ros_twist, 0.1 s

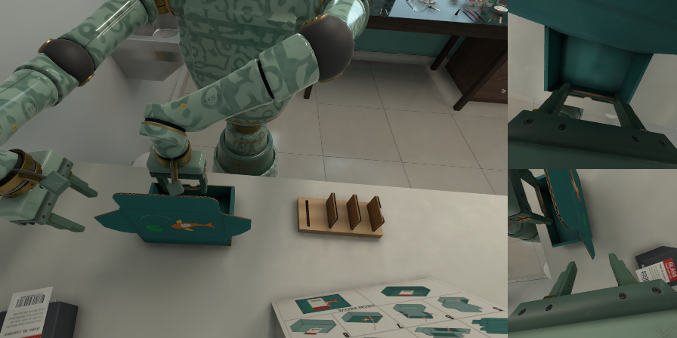R 611 -186 228, -12 21 -97, 98 18 -8, 60. L 475 -48 143, 0 0 -100, 18 -98 0, 80. Base. Camera 759 158 682, -57 -8 -82, -21 98 5

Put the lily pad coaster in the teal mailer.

right_twist: {linear: {x: 0.000, y: 0.000, z: 0.000}, angular: {x: 0.00, y: 0.00, z: 0.00}}
right_gripper: {position: 0.060}
left_twist: {linear: {x: -0.012, y: -0.007, z: -0.079}, angular: {x: 0.00, y: 0.00, z: 0.00}}
left_gripper: {position: 0.075}
cmd_vel: {linear: {x: 0.000, y: 0.000}, angular: {z: 0.00}}
